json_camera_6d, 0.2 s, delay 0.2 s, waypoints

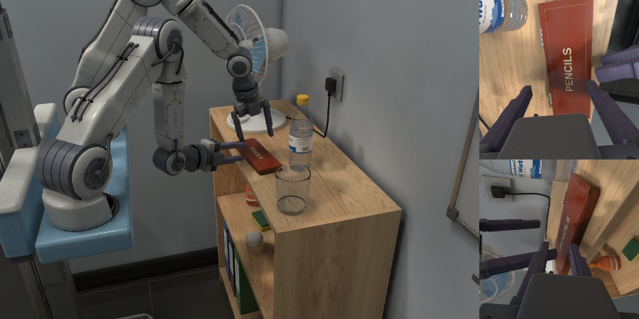R 3 -23 1242, 72 -10 68, -17 94 31, 29. L 50 -64 1279, 21 79 58, -90 39 -21, 80. Camera 1497, -3 -88 -48
{"right": {"position": [0.003, -0.023, 1.242], "rotation": [0.670, 0.339, -0.661, -0.166, 0.936, 0.311], "gripper": 0.029}, "left": {"position": [0.050, -0.064, 1.279], "rotation": [0.393, 0.476, -0.787, -0.896, 0.389, -0.213], "gripper": 0.080}}

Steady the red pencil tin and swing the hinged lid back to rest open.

{"right": {"position": [-0.012, -0.012, 1.218], "rotation": [0.567, 0.380, -0.730, -0.189, 0.923, 0.334], "gripper": 0.029}, "left": {"position": [0.051, -0.035, 1.264], "rotation": [0.394, 0.476, -0.786, -0.896, 0.389, -0.213], "gripper": 0.080}}
